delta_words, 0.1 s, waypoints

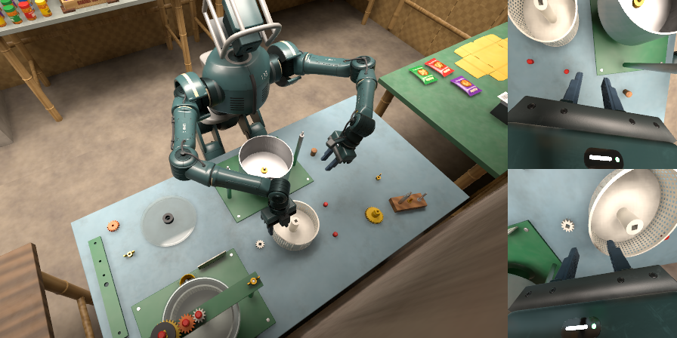R 128 936 371, 9 98 -17, 87 0 50, 52. L 311 855 595, -31 95 -5, -22 -2 98, 36. Base. Camera 1061, 4 84 55, 100 -5 0

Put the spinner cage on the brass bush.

R right 59 up 8 away 33 tipaway 7 ccw 1 tipleft 4 close 3 L right 74 down 4 near 14 tipnear 2 ccw 20 tipleft 5 B500500500
